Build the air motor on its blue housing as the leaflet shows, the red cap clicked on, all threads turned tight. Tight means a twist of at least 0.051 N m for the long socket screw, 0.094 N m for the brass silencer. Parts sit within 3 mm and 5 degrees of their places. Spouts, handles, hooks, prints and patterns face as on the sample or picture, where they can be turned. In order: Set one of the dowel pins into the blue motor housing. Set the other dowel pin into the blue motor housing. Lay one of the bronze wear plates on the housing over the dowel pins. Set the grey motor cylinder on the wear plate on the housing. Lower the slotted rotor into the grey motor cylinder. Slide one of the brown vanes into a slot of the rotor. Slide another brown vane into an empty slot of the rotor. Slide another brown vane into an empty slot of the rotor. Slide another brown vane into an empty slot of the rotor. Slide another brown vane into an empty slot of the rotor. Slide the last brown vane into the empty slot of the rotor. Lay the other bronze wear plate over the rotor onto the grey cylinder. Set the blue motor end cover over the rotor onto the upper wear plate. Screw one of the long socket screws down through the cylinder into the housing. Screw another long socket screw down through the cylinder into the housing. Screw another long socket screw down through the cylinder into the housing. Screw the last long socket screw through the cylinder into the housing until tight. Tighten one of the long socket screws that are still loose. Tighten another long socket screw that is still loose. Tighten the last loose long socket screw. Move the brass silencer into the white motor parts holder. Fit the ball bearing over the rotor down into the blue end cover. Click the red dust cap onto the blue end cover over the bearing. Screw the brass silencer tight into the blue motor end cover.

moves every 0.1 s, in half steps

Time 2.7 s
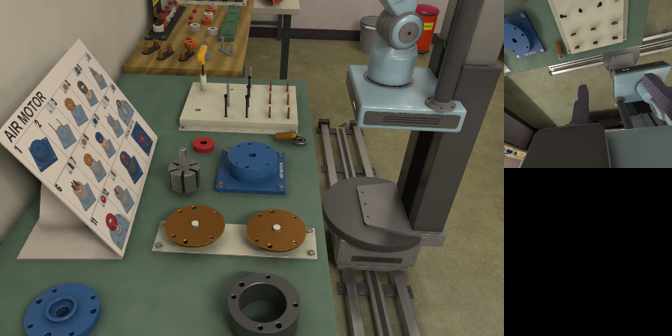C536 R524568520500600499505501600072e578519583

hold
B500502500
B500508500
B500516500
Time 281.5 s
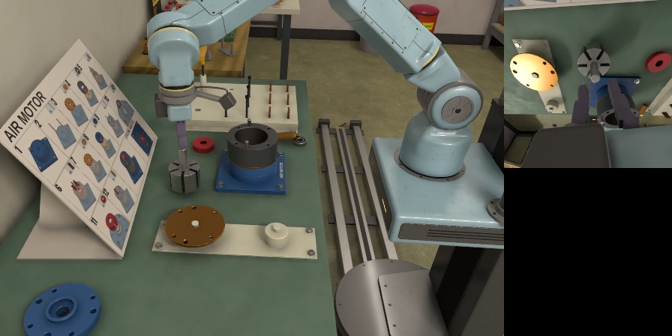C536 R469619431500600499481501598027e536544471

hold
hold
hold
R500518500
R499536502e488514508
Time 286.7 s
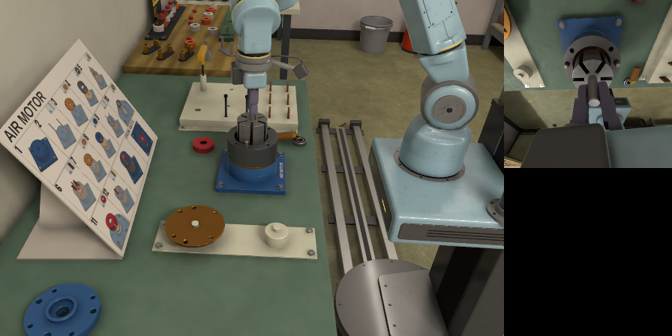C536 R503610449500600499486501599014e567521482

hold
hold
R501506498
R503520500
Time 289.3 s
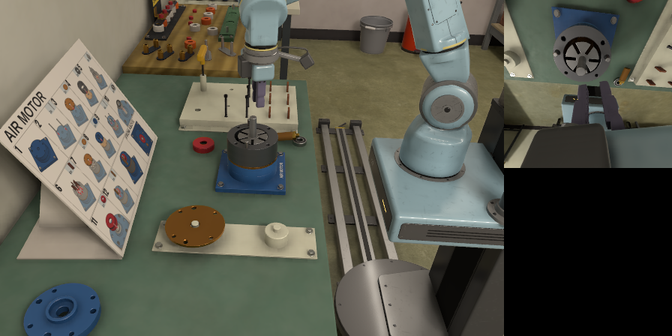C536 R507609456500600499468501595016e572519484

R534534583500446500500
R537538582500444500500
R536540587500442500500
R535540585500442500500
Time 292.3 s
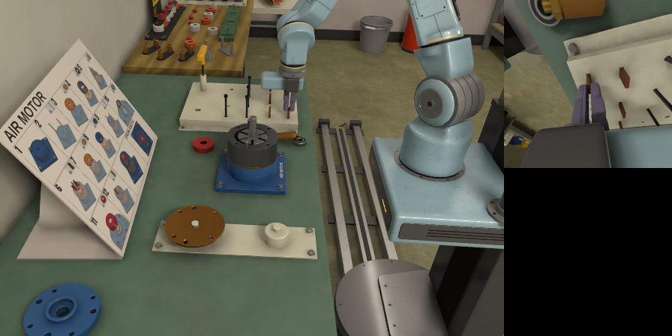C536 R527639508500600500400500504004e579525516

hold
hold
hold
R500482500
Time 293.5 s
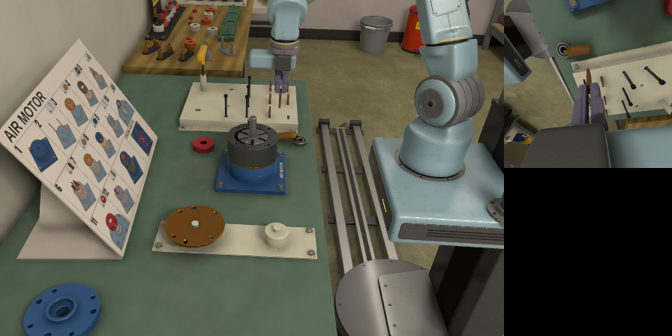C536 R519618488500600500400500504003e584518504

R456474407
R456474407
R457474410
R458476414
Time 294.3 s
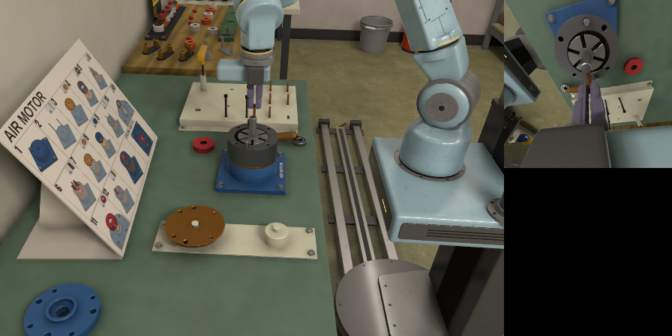C536 R504612457500600499400500504003e567523494

R498516496
R501510498
hold
hold
hold
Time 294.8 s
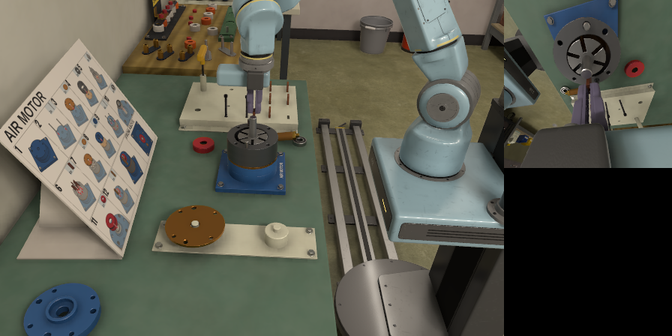C536 R504614456500600499400500504003e565523494

hold
R499506502
R499512502
R499514502
R500510500
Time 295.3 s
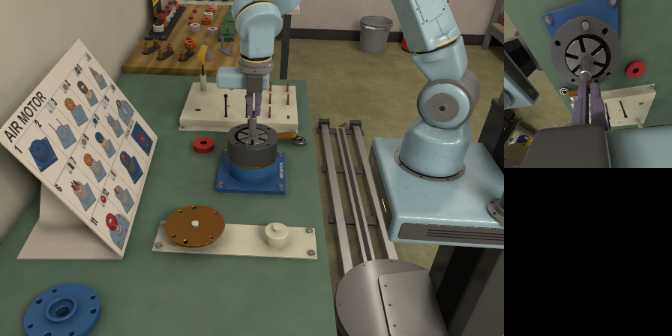C536 R504616457500600499400500504003e564524495

R500506500
hold
hold
hold
R501512498
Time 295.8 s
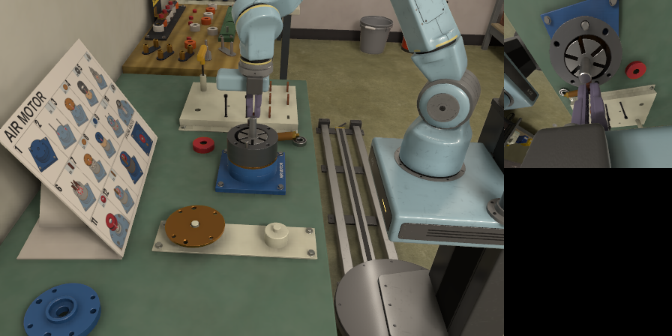C536 R504616457500600499400500504003e564524495

R501524498
R498530499
R498528499
R500526500
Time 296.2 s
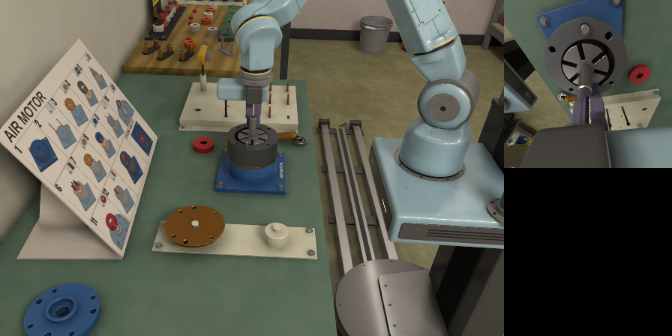C536 R504622456500600499400500504003e561526495

R501520498
R501512498
hold
hold
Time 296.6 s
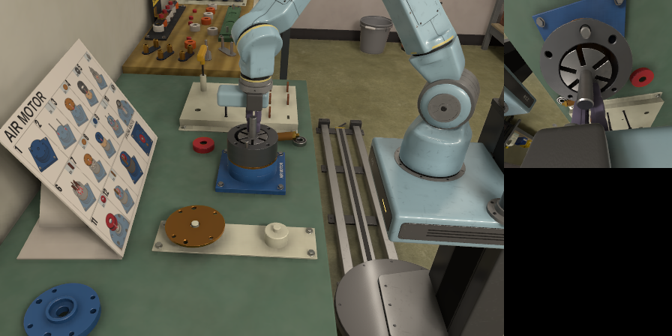C536 R504625456500600499400500504003e559527495

R500500500500500500510
R500500500500500500507
hold
hold
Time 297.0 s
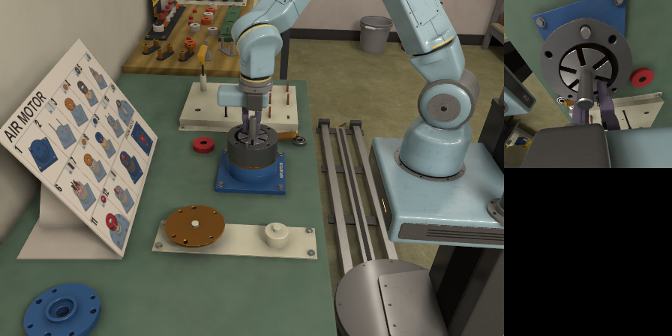C536 R504625456500600499400500504013e559527495

hold
hold
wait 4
R502482501
R502462501
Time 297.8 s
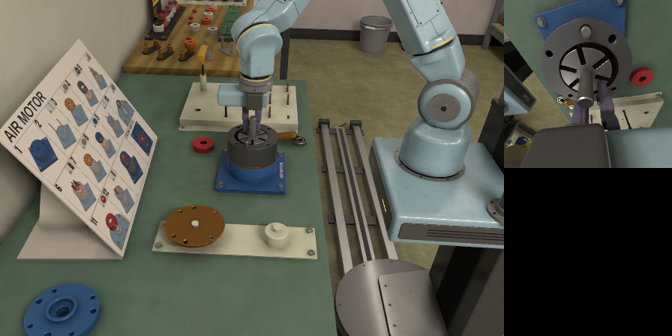C536 R504624456500600499400500504013e560527495

R503448508e532484506
R507450522500500500504
R512478553
R517516578
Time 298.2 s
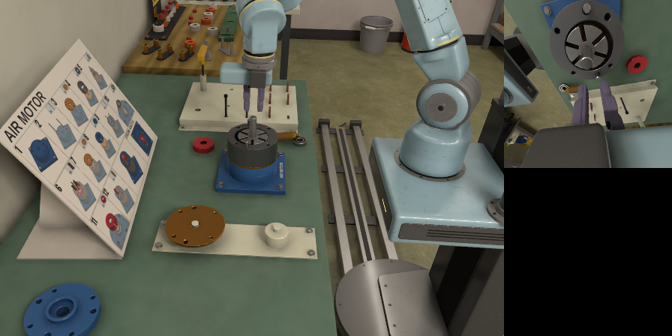C536 R506615462499600499400499504017e568523497

R520536594
R523540596
R523538596
R523540599
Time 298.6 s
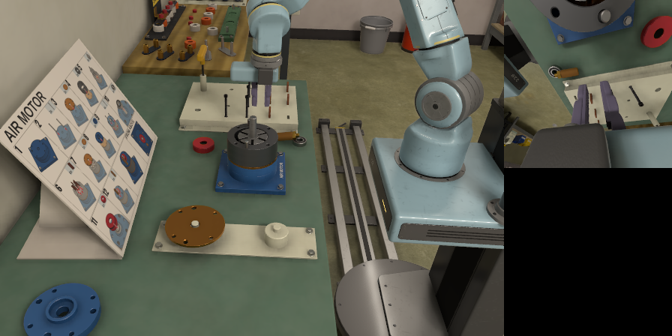C536 R510623483499600499400499504017e572523506

R521538595
R519536588
R518530574e510514543
R514522554
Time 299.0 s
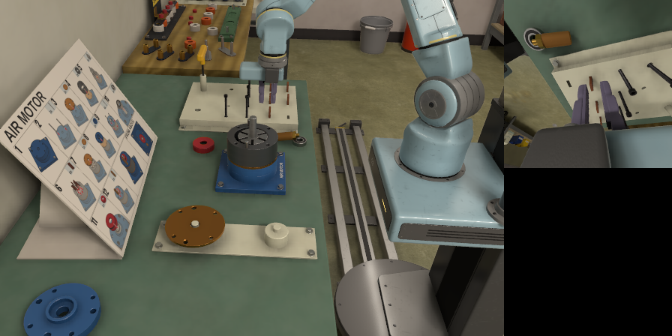C536 R514631502499600499400499505017e575526515

R508514536
R504508520
R501502508
R500500503
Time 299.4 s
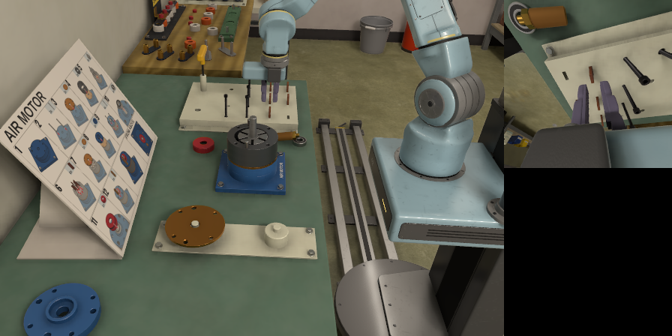C536 R516633508499600499400499505017e576527518

hold
hold
hold
R500518500
R497532500
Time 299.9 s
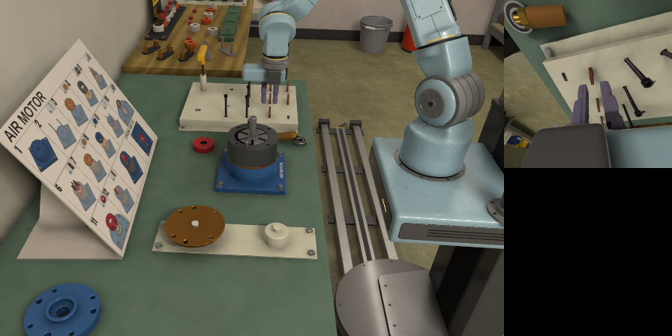C536 R516635508499600500400499504017e575528519

R496532502
R496520499
R497510500
hold
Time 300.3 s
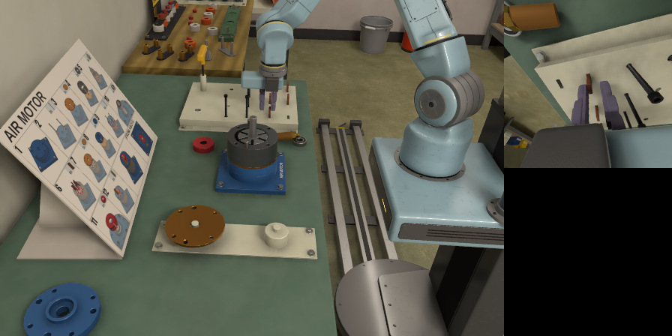C536 R515639508499600500400499505017e572530520

hold
R500500500500500500483
hold
hold
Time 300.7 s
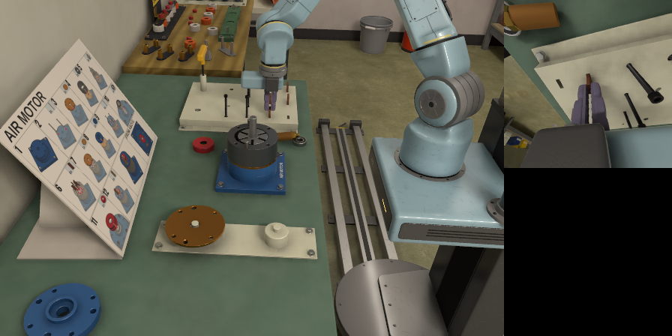C536 R515639508499600500400499505004e572530520

hold
hold
hold
hold
hold
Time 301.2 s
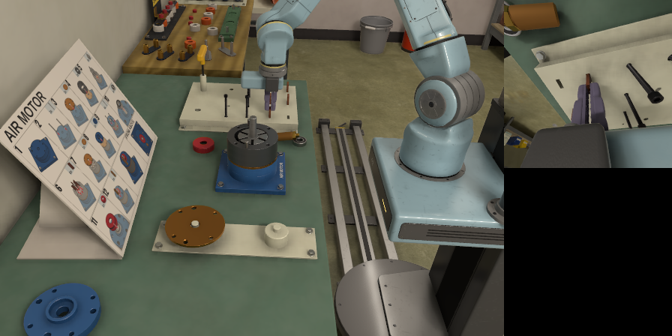C536 R515639508499600500400499505003e572530520

R500482500
R500462500
R501444498
R498436496500498500500
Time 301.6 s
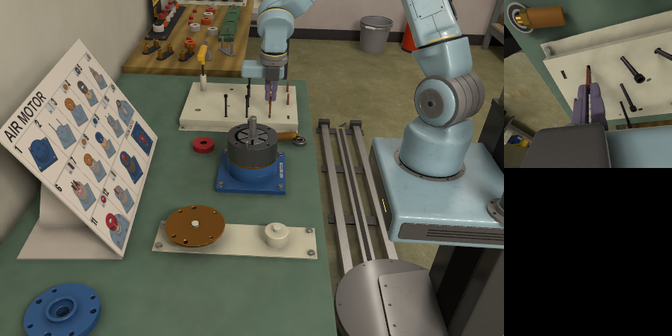C536 R515630508499600500400499504003e576527518

R491438474500486500500
R484446449500470500500
R476454427500458500500
R475464415498452499500
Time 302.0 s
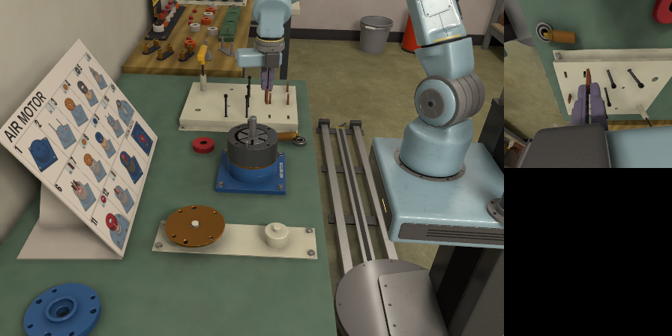C536 R511619495499600500402499479003e579523512

R472468413500450497500e475506486
R471468411500450500500e469508487
R471466409500450500500
R474468411500452500500
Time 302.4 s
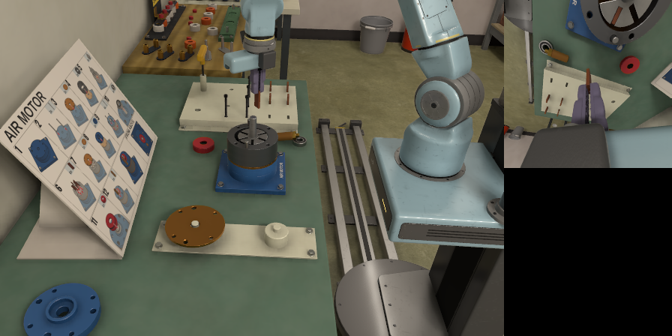C536 R505611475500600500417500444003e572524508

R472470410500450500500
R474472414500450500500
R478490428498458499500
R482508445498468499500
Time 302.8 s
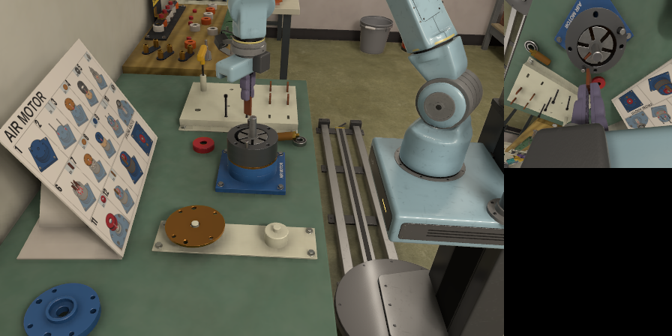C536 R500607458500600499441500419003e563527503

R488524465499482502500
R495530485499492502500
R500526497
R500520500
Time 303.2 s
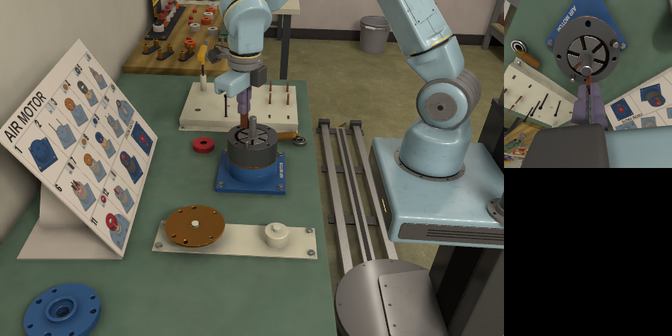C536 R498613455500600499446499416003e558530502

hold
R500502500
hold
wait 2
R498508499
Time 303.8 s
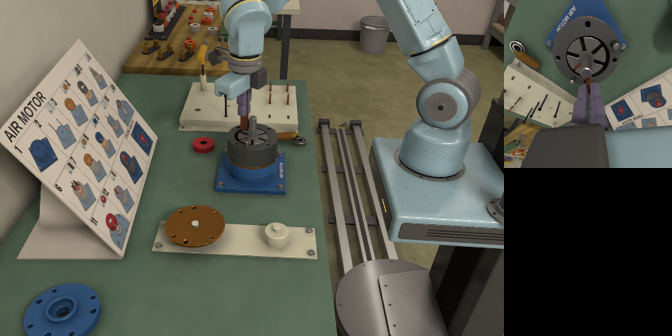C536 R498614455500600499446499416003e557531502

R498514499
R498514499
R500510500
R500506500
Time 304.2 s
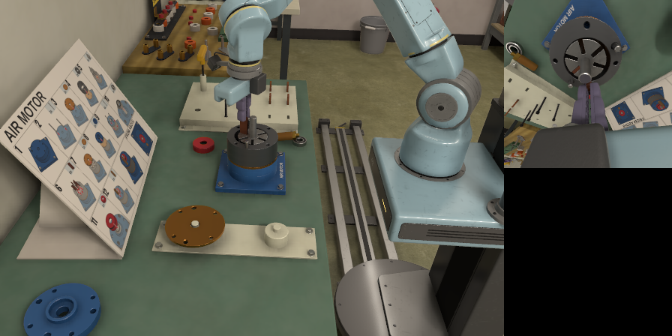C536 R498617454500600499446499416003e556532502

hold
hold
R500510500
R500522500
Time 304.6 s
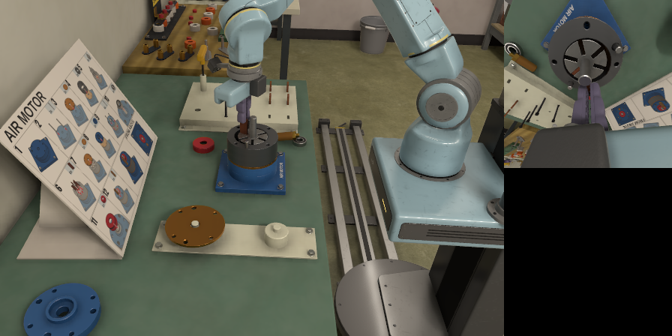C536 R498618454500600499446499416003e555532502

R501528498e486514507
R501530498
R502526501
R500518500
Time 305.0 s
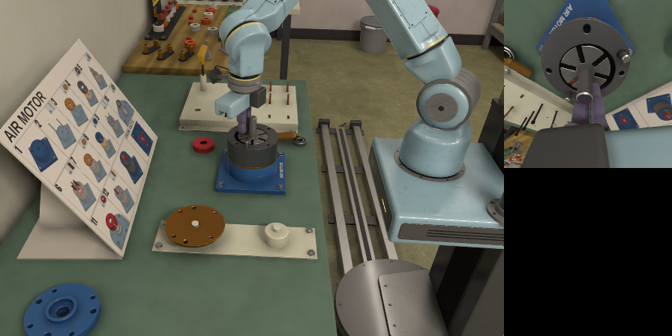C536 R499624454500600499446499416003e552535503

R501510498
hold
hold
hold
R500500500500500500510
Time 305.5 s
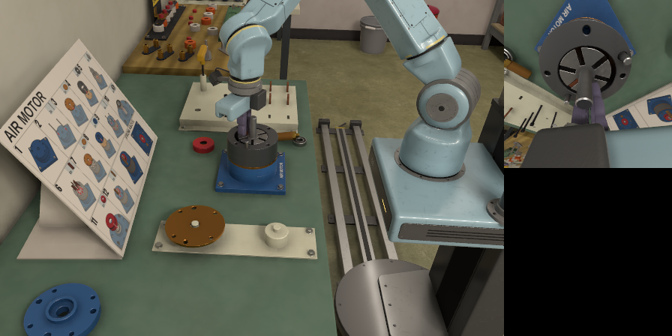C536 R499625454500600499446499416003e552535503

R500500500500500500507
hold
hold
hold
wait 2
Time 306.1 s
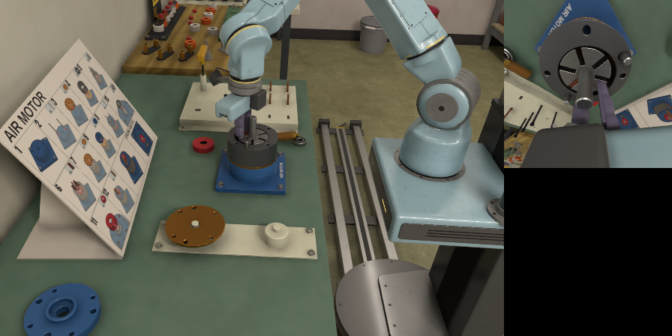C536 R499625454500600499446499416013e552535503

R500482500
R500462503
R505446512500504500500
R510444525500510500504
